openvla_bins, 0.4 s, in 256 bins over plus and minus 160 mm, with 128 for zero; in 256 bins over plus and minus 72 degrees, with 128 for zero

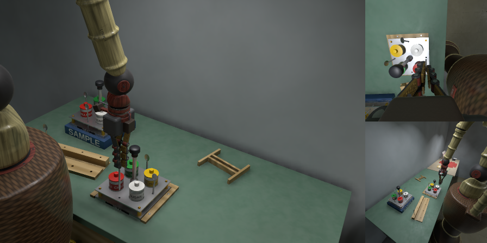R -199 126 1167, -9 86 50, -49 40 -77, 3. Base. Camera 896, 8 -86 -50

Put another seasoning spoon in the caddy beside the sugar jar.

128 131 128 128 128 128 0 128 128 128
